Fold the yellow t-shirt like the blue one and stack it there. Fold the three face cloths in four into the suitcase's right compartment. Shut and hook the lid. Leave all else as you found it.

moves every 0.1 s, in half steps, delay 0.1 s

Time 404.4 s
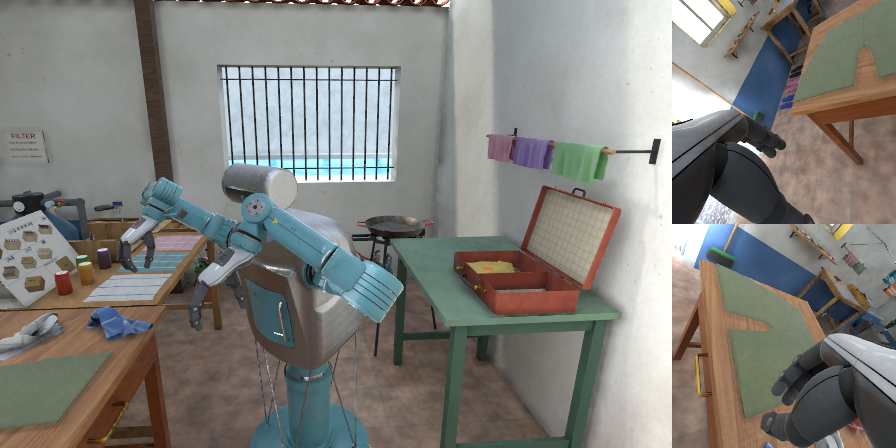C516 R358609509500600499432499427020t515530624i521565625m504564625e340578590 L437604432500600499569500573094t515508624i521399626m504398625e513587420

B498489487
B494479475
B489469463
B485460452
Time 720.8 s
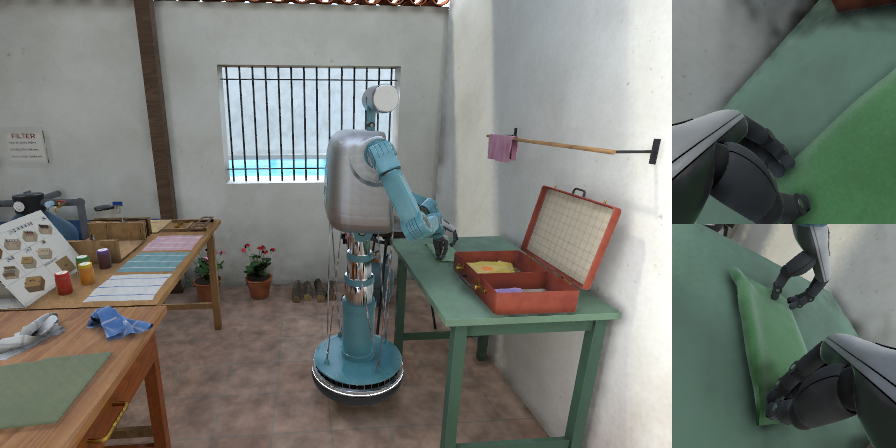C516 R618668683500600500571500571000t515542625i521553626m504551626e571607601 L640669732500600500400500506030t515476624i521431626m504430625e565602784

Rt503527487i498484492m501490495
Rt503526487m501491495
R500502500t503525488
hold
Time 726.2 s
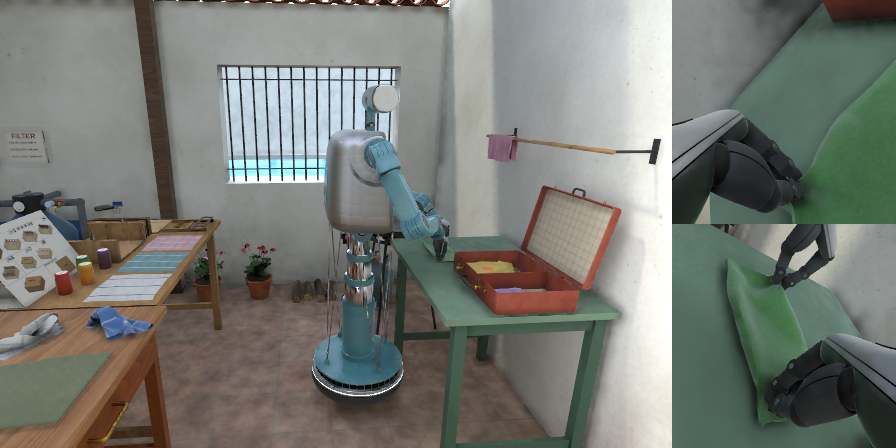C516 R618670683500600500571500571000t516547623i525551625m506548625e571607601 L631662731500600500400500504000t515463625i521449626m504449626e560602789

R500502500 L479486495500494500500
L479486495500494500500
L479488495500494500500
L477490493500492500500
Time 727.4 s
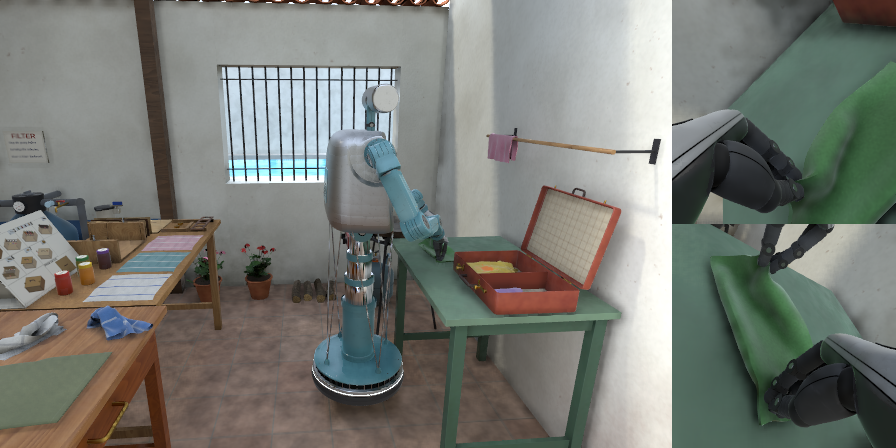C516 R618670683500600500571500571000t516548623i525551625m506547625e571607601 L620656728500600500400500491000t515463625i521449626m504449626e555606788

L504504501500502500500e507494505
L517508504500504500500
L529512508500506500500
L533514508500506500500
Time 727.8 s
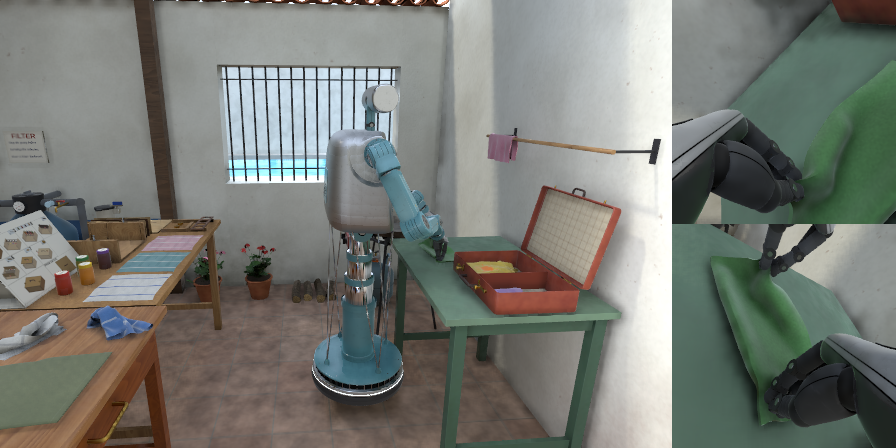C516 R618670683500600500571500571000t516548623i525551625m506547625e571607601 L622658729500600500400500493000t515463625i521449626m504449626e556605789

L529514508500506500500
L525514509500506498500
L523514507
L521516507500502500500
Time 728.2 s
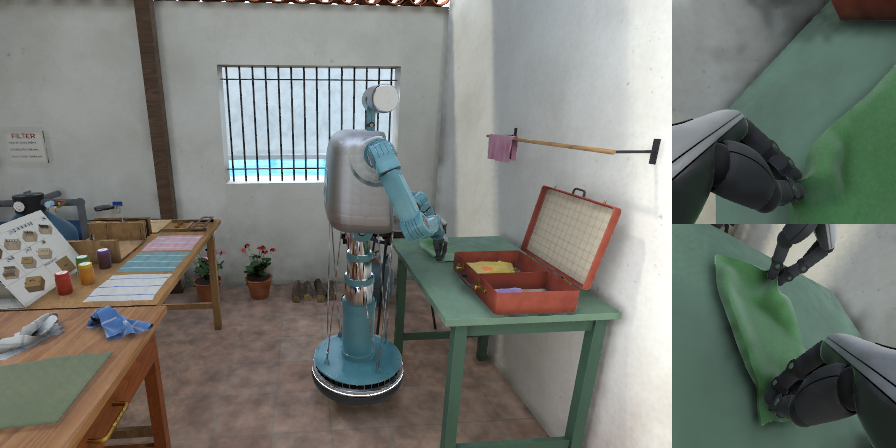C516 R618670683500600500571500571000t516548623i525551625m506547625e571607601 L628661731500600500400500498000t515463625i521449626m504449626e558604788

L521516505500504500500
L521516507
L521516505500504500500
L519518506500506500500
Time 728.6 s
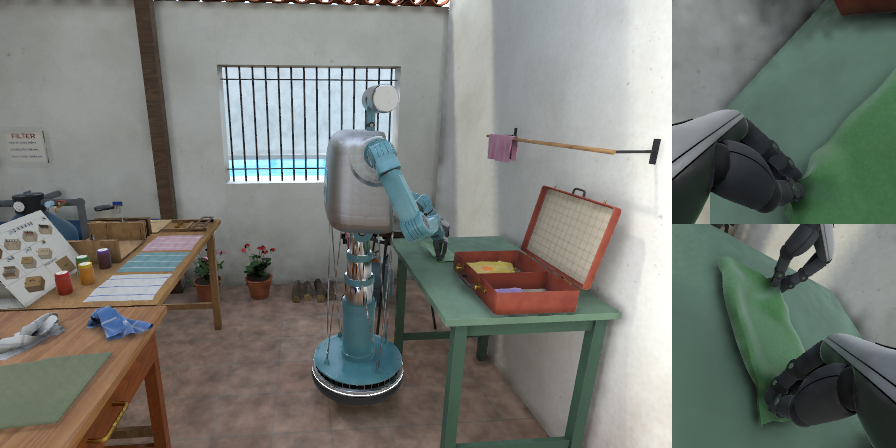C516 R618670683500600500571500571000t516548623i525551625m506547625e571607601 L632664732500600500400500500000t515463625i521449626m504449626e560604787

L515520506500506500500
L515520506500506500500
L513516504500506500500
hold
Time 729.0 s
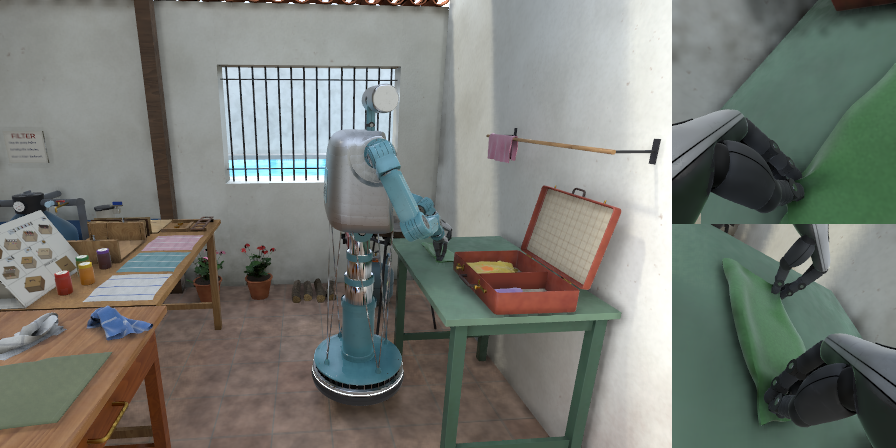C516 R618670683500600500571500571000t516548623i525551625m506547624e571607601 L636668733500600500400500504000t515463625i521449626m504449626e562603786

hold
hold
L502500500t503472488i498519491m500509495
L504500500t502487494i499505497m500498498
L506498499t501506499i500488500m500490499
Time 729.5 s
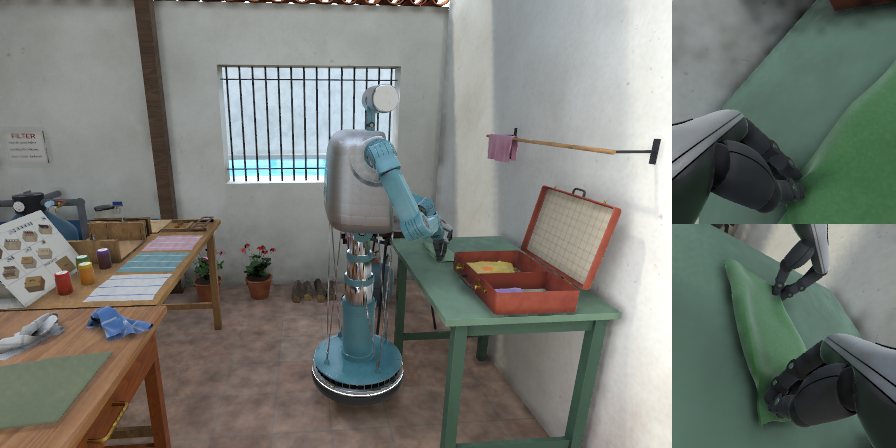C516 R618670683500600500571500571000t516548623i525551625m506547624e571607601 L636669733500600500400500505000t515463625i521449626m503449625e562603786

L506498501t500515500i500482500m501485500
L504498501t500517500i500483500m501485500
L504498500t500511500i500488499m500488500
L504498500t500503500i500495500m500494501
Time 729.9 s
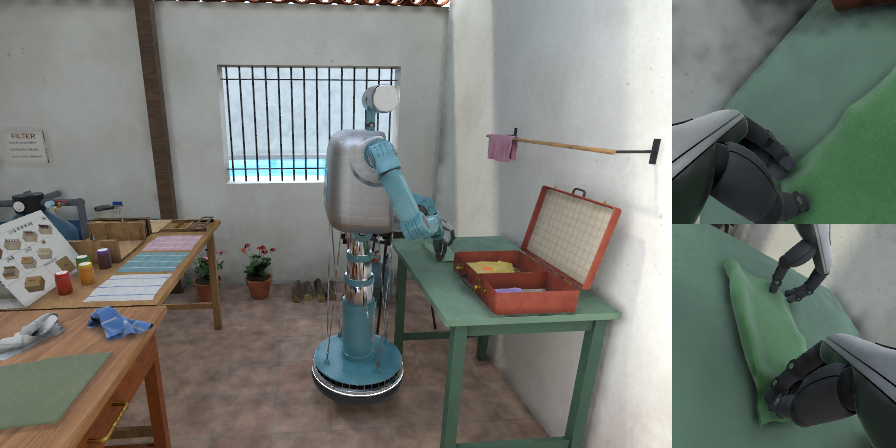C516 R618670683500600500571500571000t516548623i525551625m506547624e571607601 L637668733500600500400500505030t515477624i521431626m505433625e563603786

L506498499i500499500
L506498499
L506496499
hold
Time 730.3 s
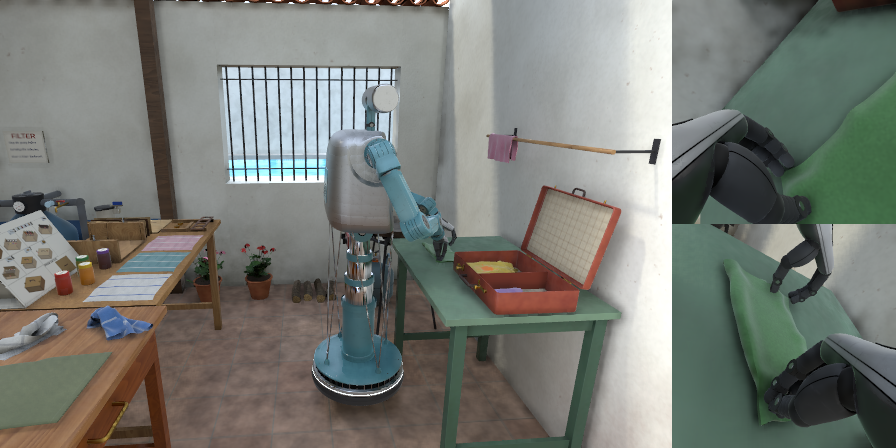C516 R618670683500600500571500571000t516548623i525551625m506547624e571607601 L638668733500600500400500505034t515478624i521429625m504429626e564603785

hold
hold
L500488502500512498500
L500476502498524498500
L500472504498528500500
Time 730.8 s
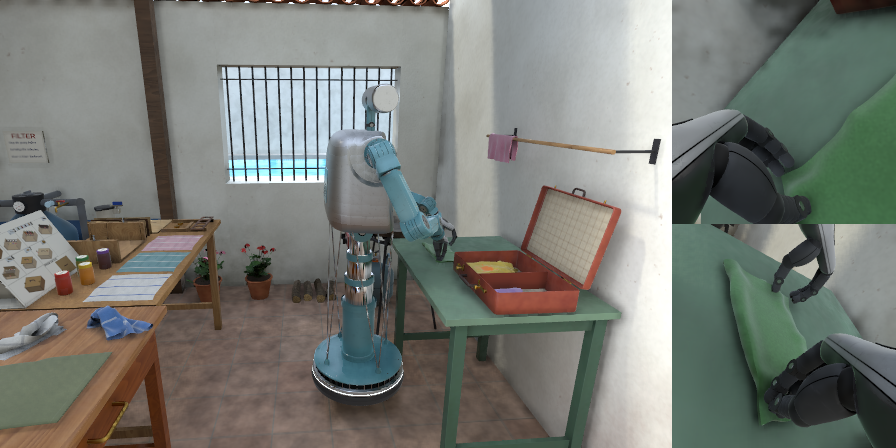C516 R618670683500600500571500571000t516548623i525551625m506547624e571607601 L639667733500600500400500508034t515478624i521429625m504429626e564602786

L500474502500528500500e514468533
L500476504500532500500e516464532
L502480504500536500500
L502482504500538500500
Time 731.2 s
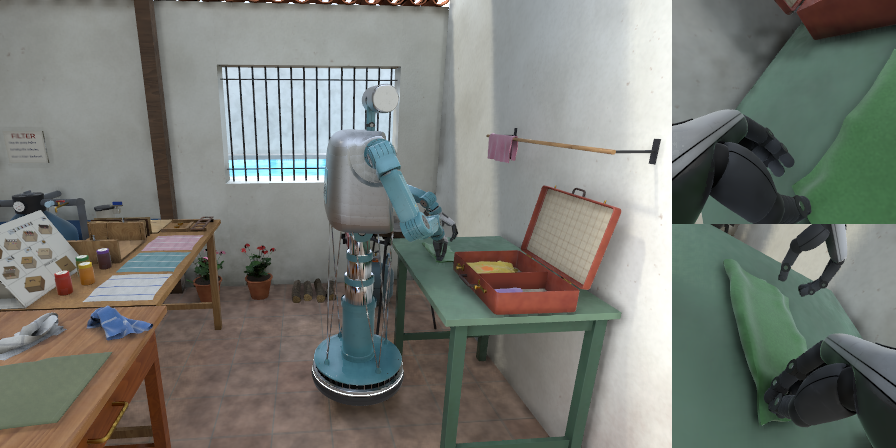C516 R618670683500600500571500571000t516548623i525551625m506547624e571607601 L639661733501600500405501530034t515478624i521429625m504429626e567596793

L502482504500538502500
L502482504500538502500
L502482504498538500500
L503482506498538500500
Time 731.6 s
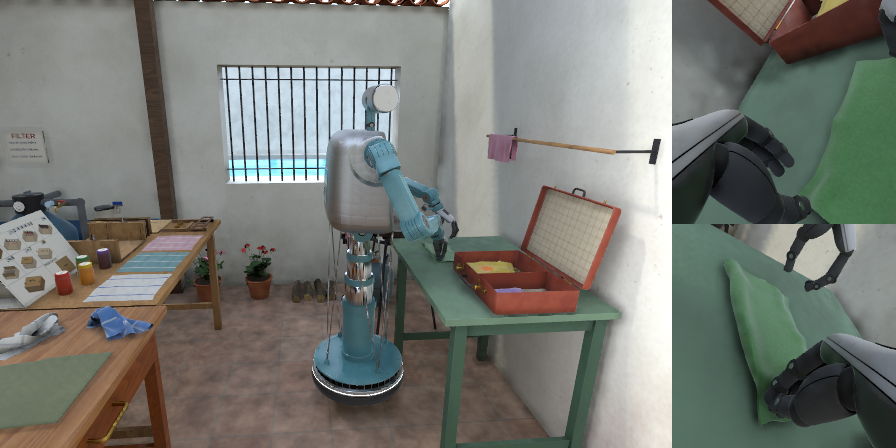C516 R618670683500600500571500571000t516548623i525551625m506547624e571607601 L639657734500600500416500555034t515478624i521429625m504429626e570588797

L502482504500538500500
L502482504500538500500
L502484504500536502500
L502490502500522500500
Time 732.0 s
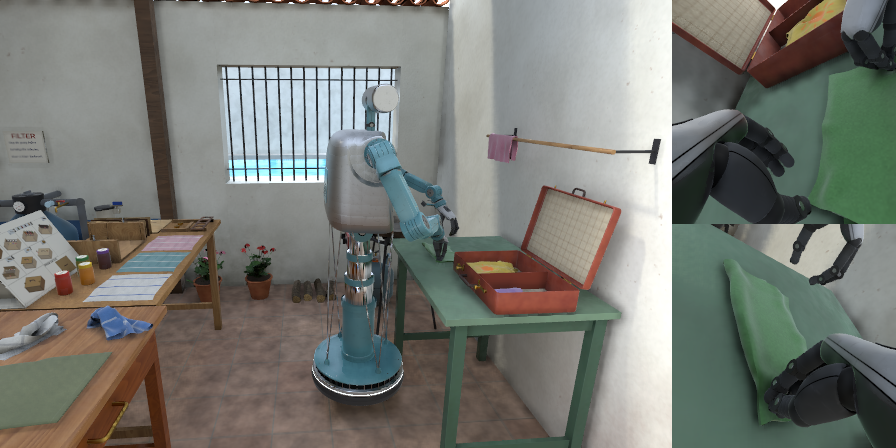C516 R618670683500600500571500571000t516548623i525551625m506547624e571607601 L640653735501600500435501576034t515478624i521429625m504429626e574581800

L502496498500508500500
L500500500
hold
L500502500500502500500t500501500i500499500m500499500
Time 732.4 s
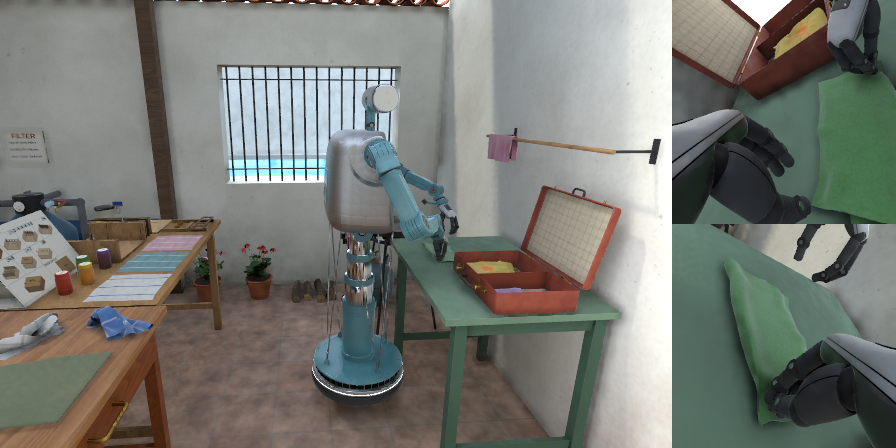C516 R618670683500600500571500571000t516548623i525551625m506547624e571607601 L640652735501600500443500582034t515478624i521429625m504429626e576580799

L500510496500512500500
L501520490500524500500
L501524488500530502500
L503524488500532502500
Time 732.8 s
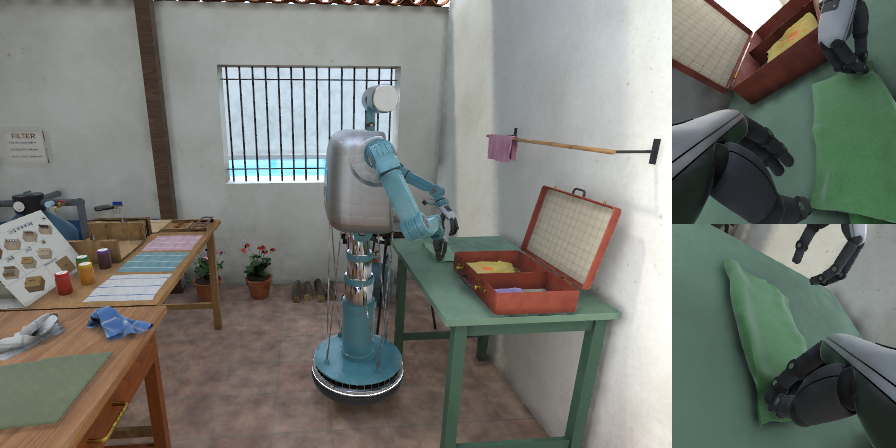C516 R618670683500600500571500571000t516548623i525551625m506547624e571607601 L640654735500600500450500587036t515479624i521428625m504428626e577581797

L501522488500532500500
L501524488500530500500
L501524488500530500500
L501524488500530500500
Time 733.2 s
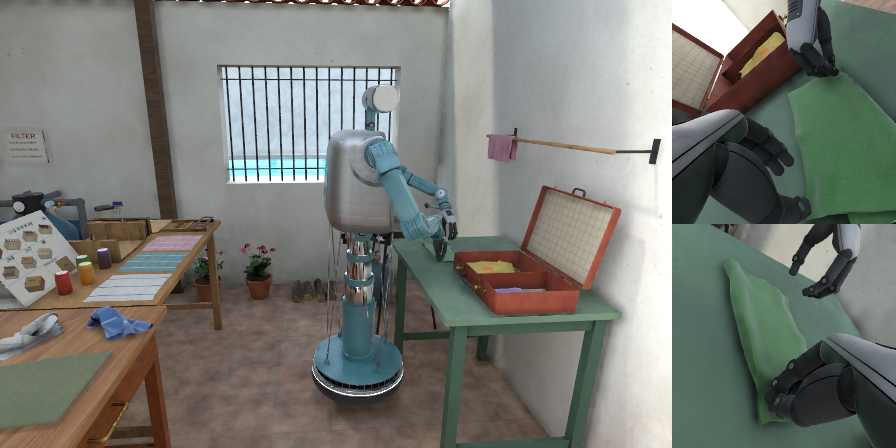C516 R618670683500600500571500571000t516548623i525551625m506547624e571607601 L640659732500600500471500596036t515479624i521428625m504428626e580584791

L501528490500522500500
L501532494500514500500
L501536496500510500500
L500534496500508500500
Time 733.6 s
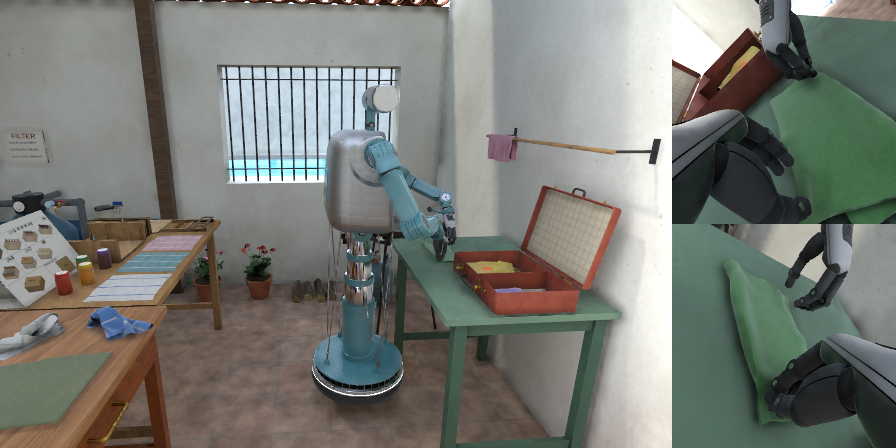C516 R618670683500600500571500571000t516548623i525551625m506547624e571607601 L640665730499600499487501599036t515479624i521428625m504428626e583588783

L500522498
L502508500502502500500
hold
hold
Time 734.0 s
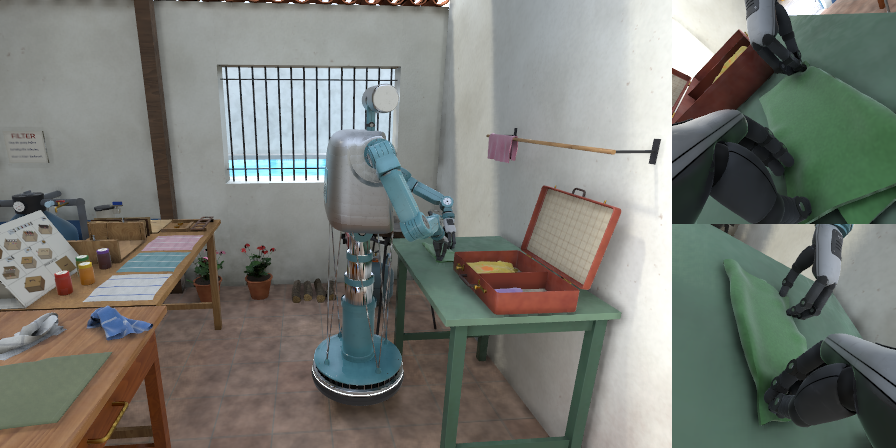C516 R618670683500600500571500571000t516548623i525551625m506547624e571607601 L640669729499600499491500600036t515479624i521428625m504428626e584590778

hold
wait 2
L502500502
hold
hold
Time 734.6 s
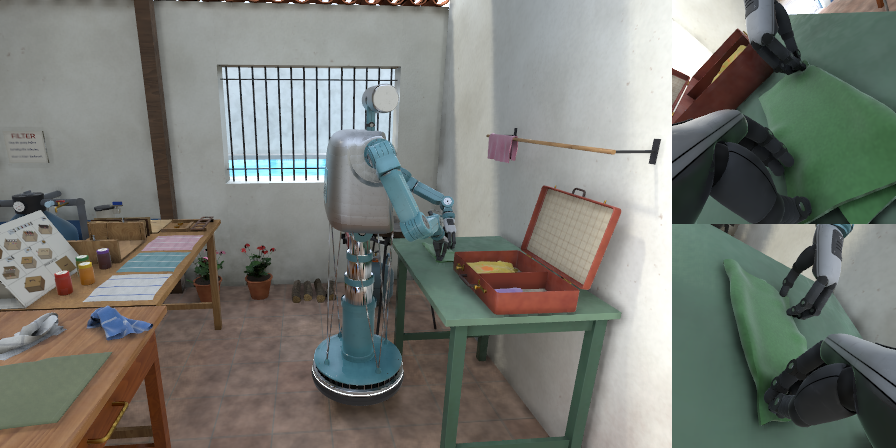C516 R618670683500600500571500571000t516548623i525551625m506547624e571607601 L641669729499600500491500600036t515479624i521428625m504428626e584590778

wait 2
L500502500
L500504500
L500504500
L500504500
L500504500
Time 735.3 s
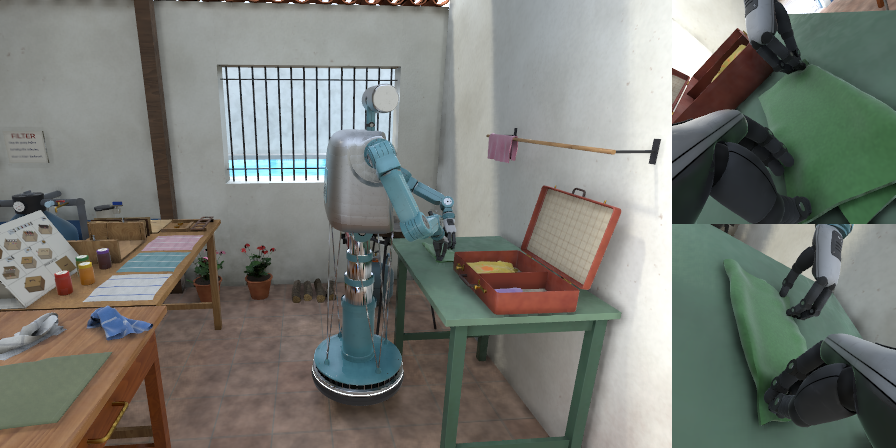C516 R618670683500600500571500571000t516548623i525551625m506547624e571607601 L641670729499600500491500600036t515479624i521428625m504428626e584590778

hold
hold
L500504498t500495500i500505500m500506500
L500504496
L501504496t500495500i500505500m500506500
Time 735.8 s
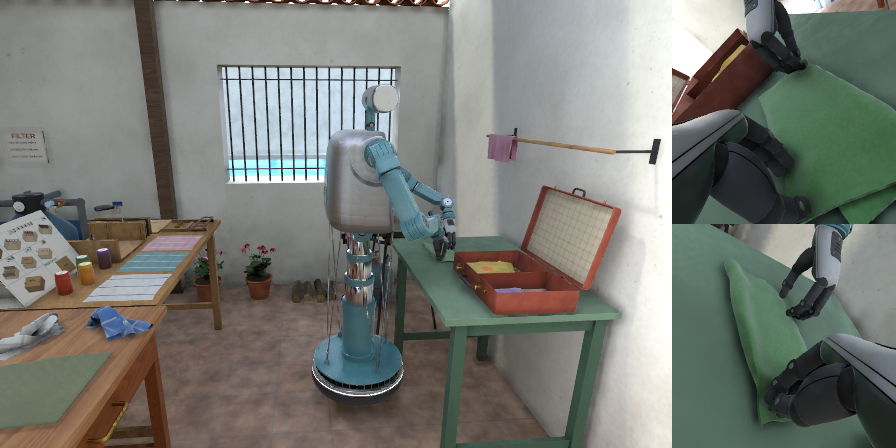C516 R618670683500600500571500571000t516548623i525551625m506547624e571607601 L641670729499600500491500600031t515477624i521430625m504431626e584590778

L501504496t500495500i500505500m500506500
L501504496i500505500m500506500
L500506496t500495500i500505500m500506500
L500504496t500495500i500505500m500506500
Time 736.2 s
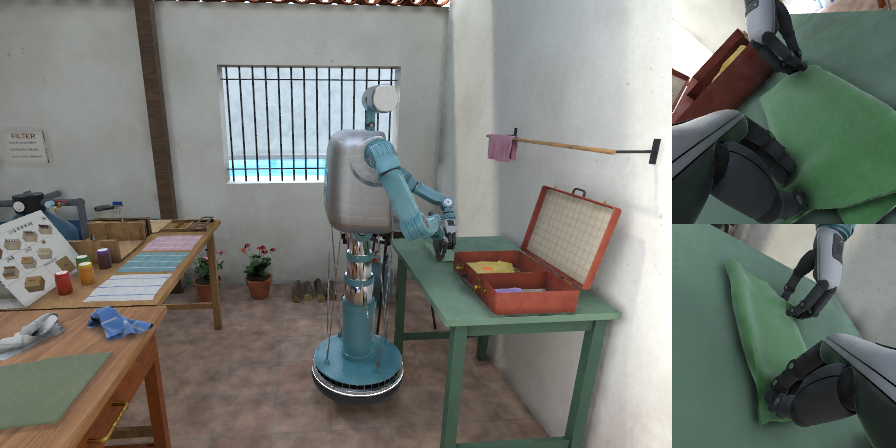C516 R618670683500600500571500571000t516548623i525551625m506547625e571607601 L641670728499600500491500600020t515472625i521436625m504438626e584590777

L499504494t500495500i500505500m500506500
L499506494t500495500i500506500m500506500
L500506496t500495500i500506500m500506500
L500506496t500494500i500506500m500506500
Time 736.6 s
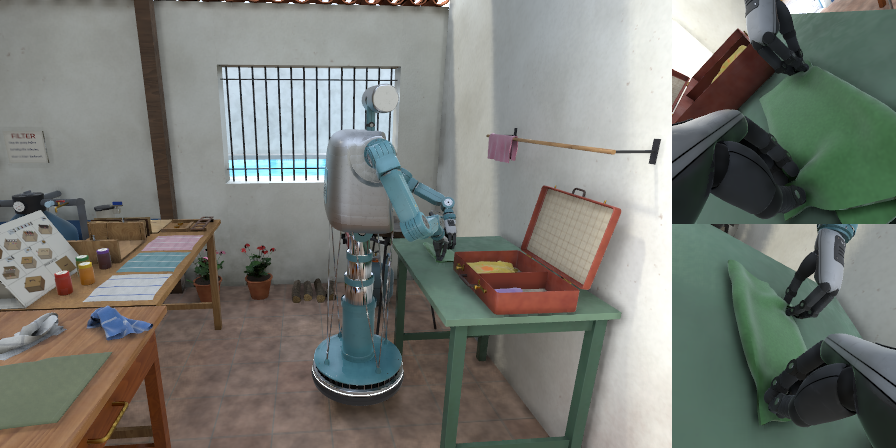C516 R618670683500600500571500571000t516548623i525551625m506547625e571607601 L641670726500600500491500600009t515468625i521442626m504445626e585590776

L500506496t501492499i500507499m500506499
L500506496t501497499i500507499m500506499
L499504494i500507499
L499504494500500500500i500507498
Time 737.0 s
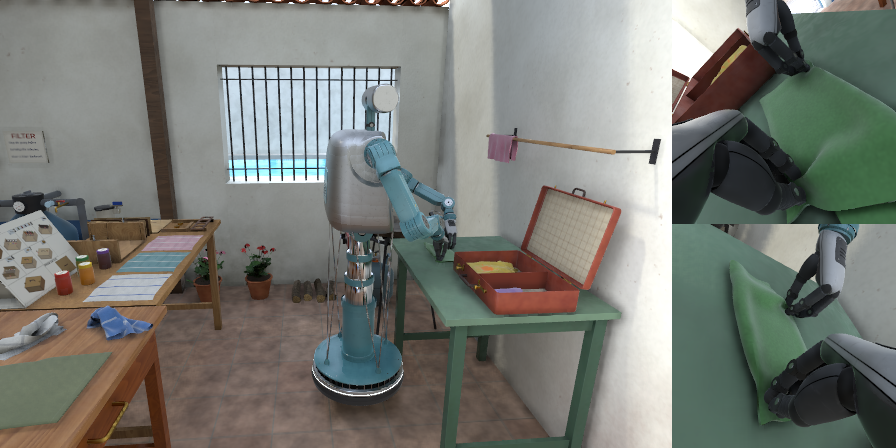C516 R618670683500600500571500571000t516548623i525551625m506547625e571607601 L641670725499600500491500600003t515468626i521447626m504451626e585590775

L499506494t501484496i499507497m500503498
L499504494t503474491i498511495m500506496
Rt502522489 L500504496t504466486i498515492m501509494
Li499516492
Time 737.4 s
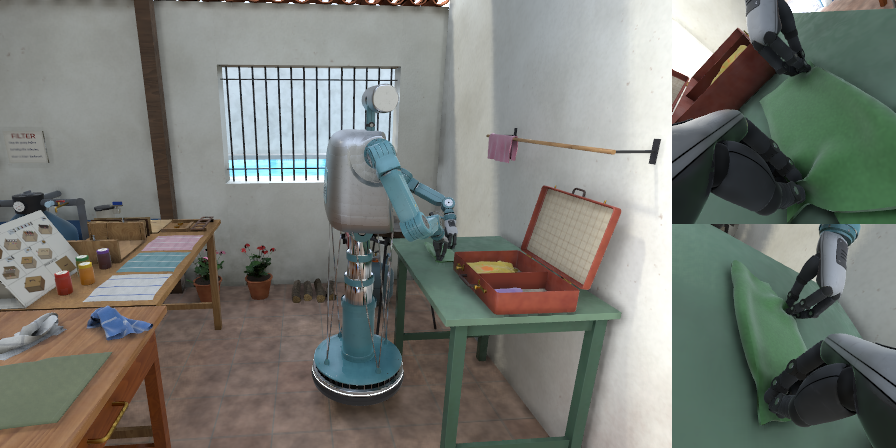C516 R618670683500600500571500571000t516548623i525551625m506547624e571607601 L641670724500600500491500600000t515465625i520451625m504452625e585590775

L500504498
Lm499509495
hold
hold
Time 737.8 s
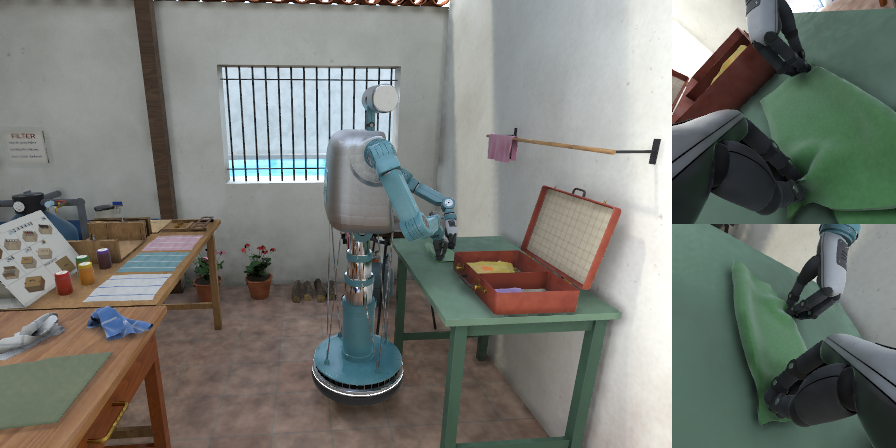C516 R618670683500600500571500571000t516548623i525551625m506547625e571607601 L641670724500600500491500600000t515465625i520451625m505452625e585590775

hold
L498496500
L496492500
L496488500
L496484499
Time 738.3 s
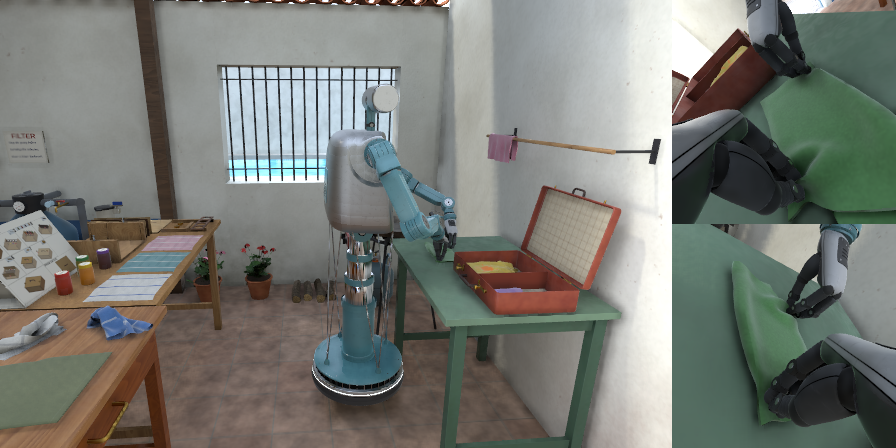C516 R618670683500600500571500571000t516548623i525551625m506547624e571607601 L641669724500600500491500600000t515465625i520451625m505452625e585590776

L494482501
L490482501
L486480502
L486480500
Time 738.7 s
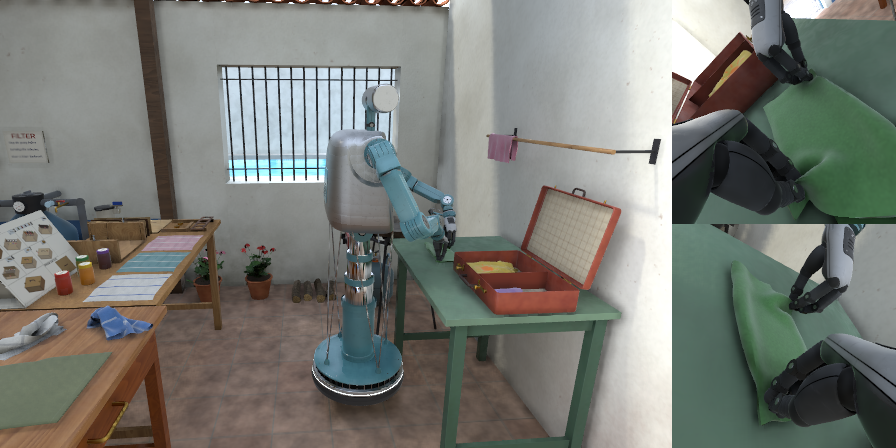C516 R618670683500600500571500571000t516548623i525551625m506547625e571607601 L639666724500600500491500600000t515465625i520451625m505452625e584589780

L486484502
L486488500
L486488502
L486490500
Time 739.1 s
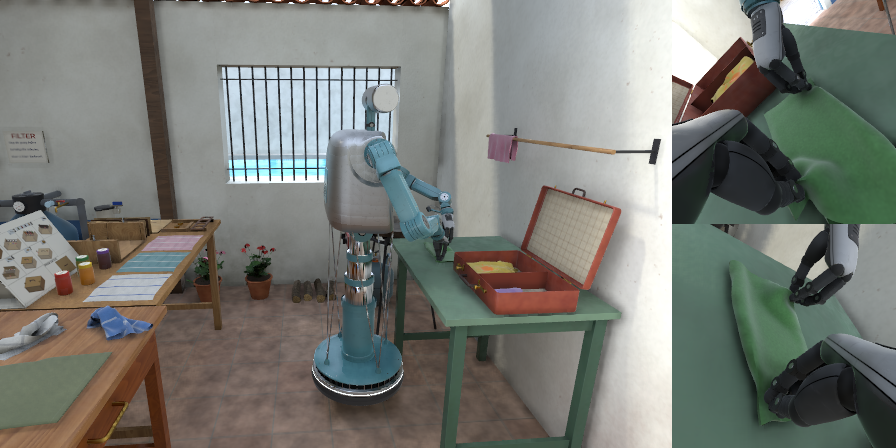C516 R618670683500600500571500571000t516548623i525551625m506547624e571607601 L636662725500600500491500600000t515465625i520451625m505452625e582587784

L492494501
hold
hold
hold
L490490499
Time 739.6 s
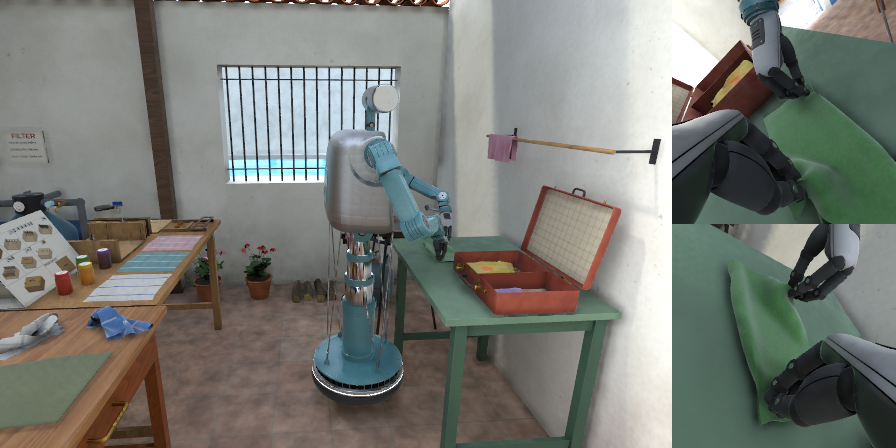C516 R618670683500600500571500571000t516548623i525551625m506547625e571607601 L634661725500600500491500600000t515465625i520451625m505452625e581587787

L482482500
L478478501
L476478499500500500500
L476480499
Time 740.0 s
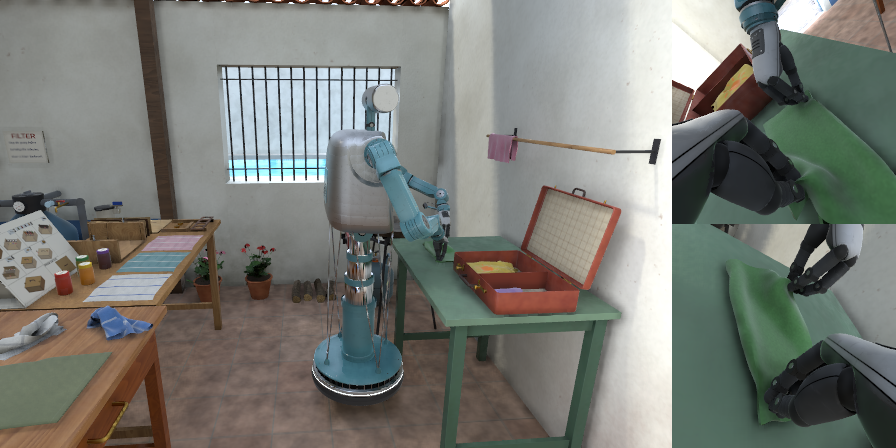C516 R618670683500600500571500571000t516548623i525551625m506547624e571607601 L631658725500600500491500600000t515465625i520451625m505452625e580586790

L476480499
L472480499
L468482500500500500500e489484526
L466484498
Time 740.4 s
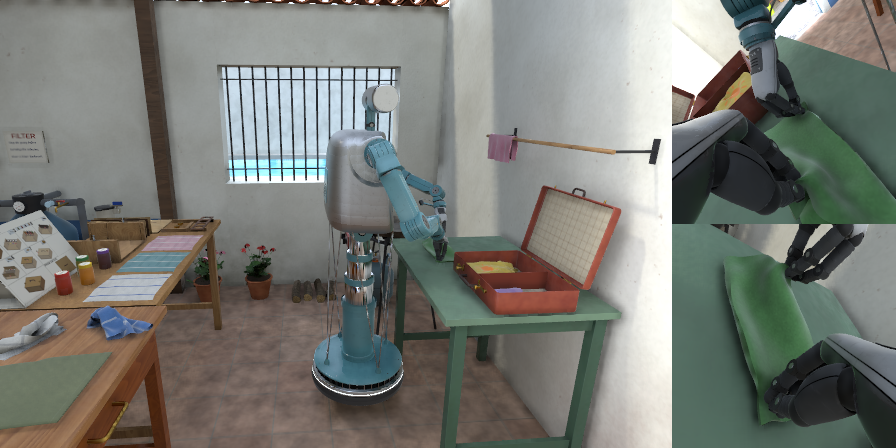C516 R618670683500600500571500571000t516548623i525551625m506547625e571607601 L626653725500600500491500600000t515465625i520451625m505452625e577584795

L465482496
L463484496
L466486498
L466490498
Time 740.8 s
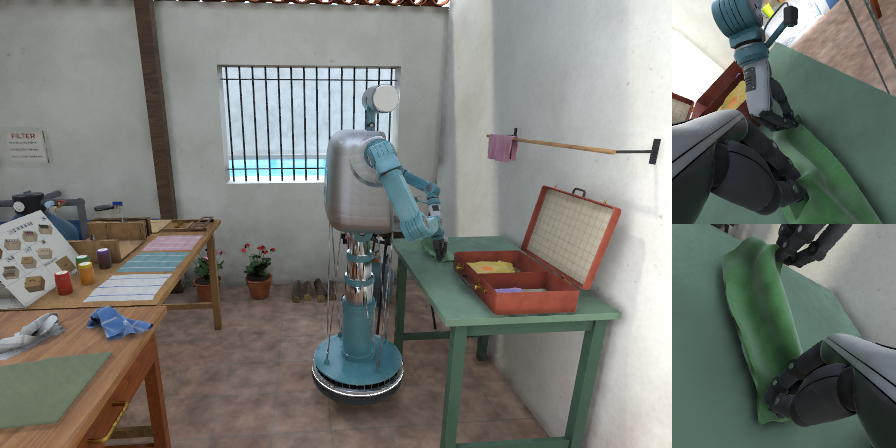C516 R618670683500600500571500571000t516548623i525551625m506547625e571607601 L618650724500600500491500600000t515465625i520451625m505452625e574581800

L465494496
L465498494
L465500496
L465500496
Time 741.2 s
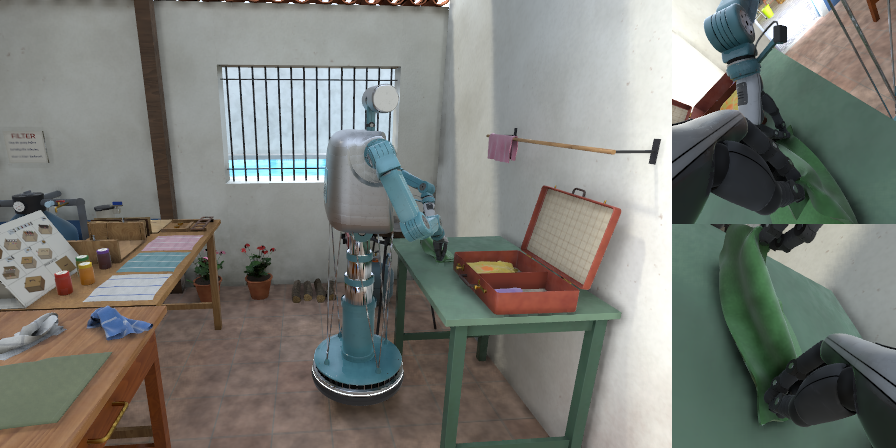C516 R618670683500600500571500571000t516548623i525551625m506547625e571607601 L611648724500600500491500600000t515465625i520451625m505452625e571580803

L465500496
L469504496
L471510495
L473514495
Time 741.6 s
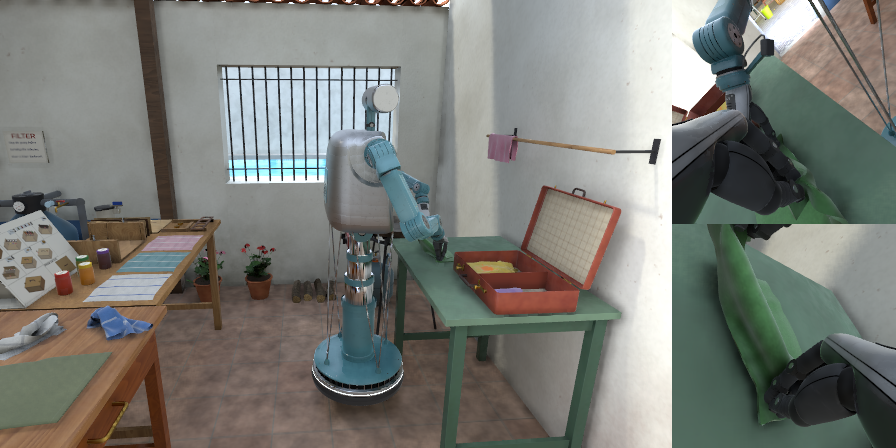C516 R618670683500600500571500571000t516548623i525551625m506547625e571607601 L604648723500600500491500600000t515465625i520451625m505452625e568581805

L475514495
L486510498
L494504501
hold
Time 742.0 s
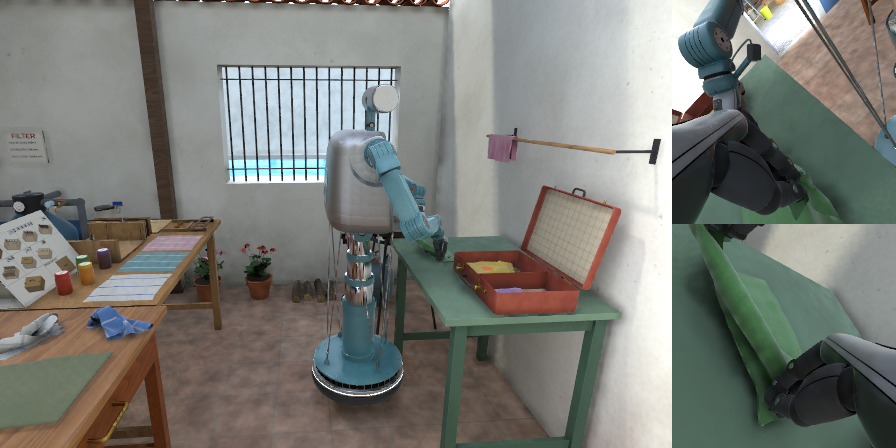C516 R618670683500600500571500571000t516548623i525551625m506547625e571607601 L599651722500600500491500600000t515465625i520451625m505452625e566582806

hold
hold
hold
L510496501
L520494502
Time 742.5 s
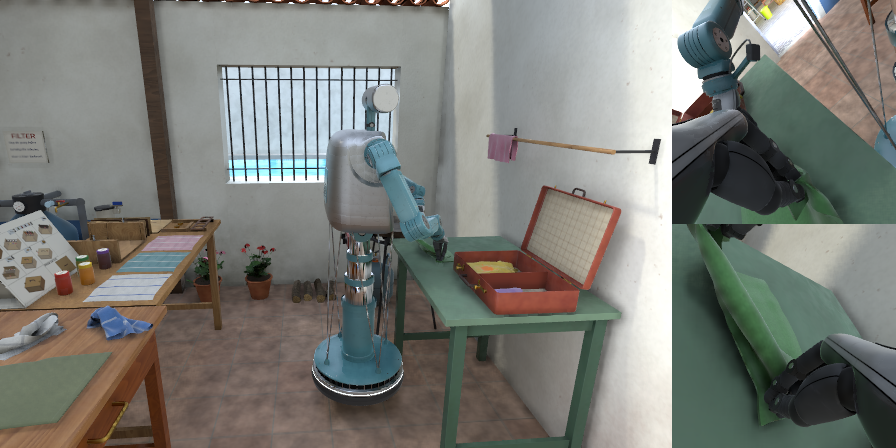C516 R618670683500600500571500571000t516548623i525551625m506547625e571607601 L599651722500600500491500600000t515465625i520451625m505452625e565582806

L527492503
L527494505
L527492505
L527494503
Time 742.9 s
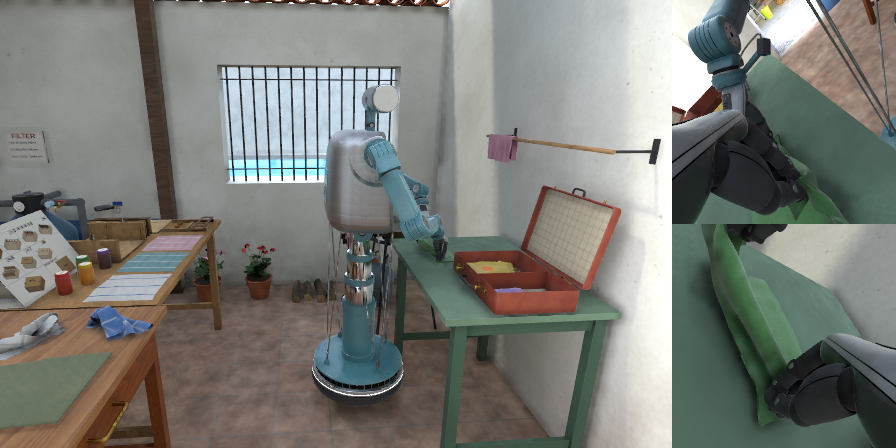C516 R618670683500600500571500571000t516548623i525551625m506547625e571607601 L604649723500600500491500600000t515465625i520451625m505452625e568581805

L529498503
L531504504
L531506506
L531506506
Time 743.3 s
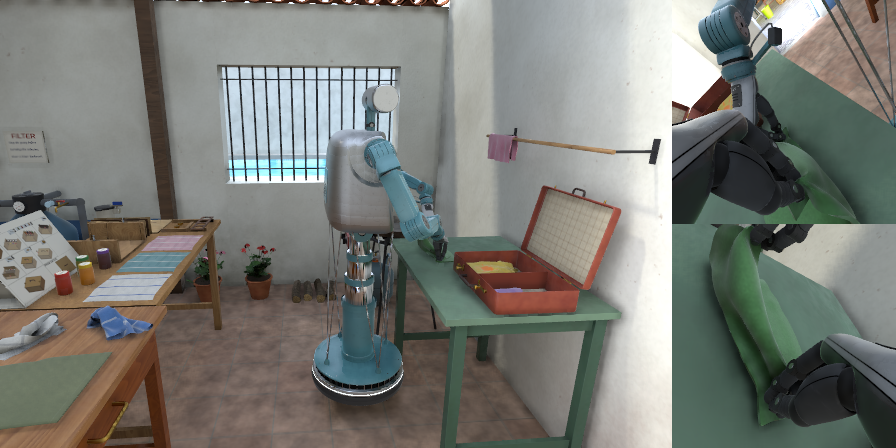C516 R618670683500600500571500571000t516548623i525551625m506547625e571607601 L610649724500600500491500600000t515465625i520451625m505452625e570581803

L531506504
L531508504e517496488
L531512504
L529518507
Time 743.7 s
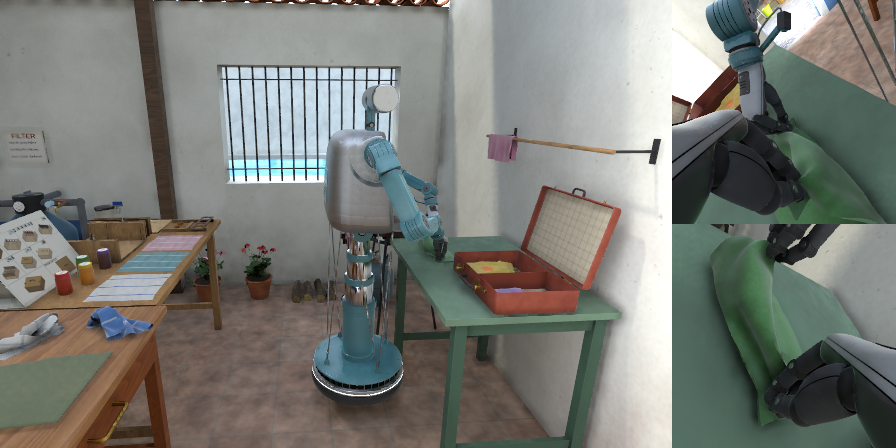C516 R618670683500600500571500571000t516548623i525551625m506547625e571607601 L617651724500600500491500600000t515465625i520451625m505452625e573581801

L527520505
L529520505
L529520505
L529522505
